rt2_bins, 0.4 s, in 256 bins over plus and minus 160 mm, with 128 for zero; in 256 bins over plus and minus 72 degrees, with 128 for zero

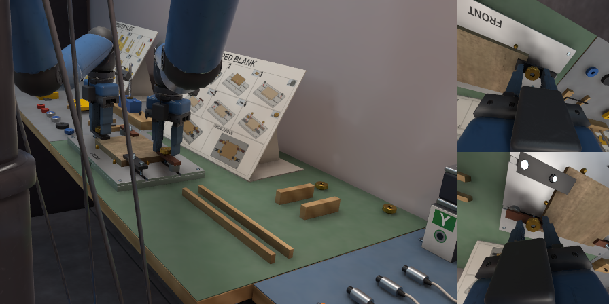R 478 171 62, 0 0 -100, -12 99 0, 39. L 490 404 60, 0 0 -100, 21 98 0, 39. Base. Camera -399 -516 429, 82 48 -31, 53 -85 8

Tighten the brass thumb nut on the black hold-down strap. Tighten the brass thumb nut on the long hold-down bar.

0 128 128 128 128 128 163 254 128 128 128 128 128 163 252 128 128 128
